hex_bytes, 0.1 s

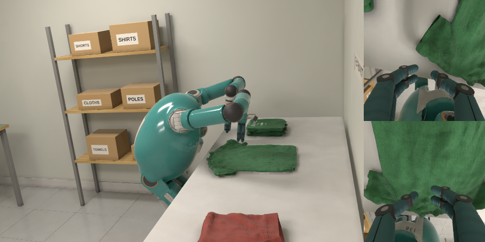R 245 700 2021, -14 99 2, -14 0 -99, 24, tips 0 -21 146, 12 21 147, -12 20 147. L 196 709 2231, -17 98 2, -14 0 -99, 24, tips 0 21 145, 12 -20 147, -12 -20 147. Base. Camera 809, -3 27 96, 99 11 0

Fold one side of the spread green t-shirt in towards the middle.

800800800800800800CE1800800800800800800800800800800800800800800800CDB800800800800800800800800800830811831
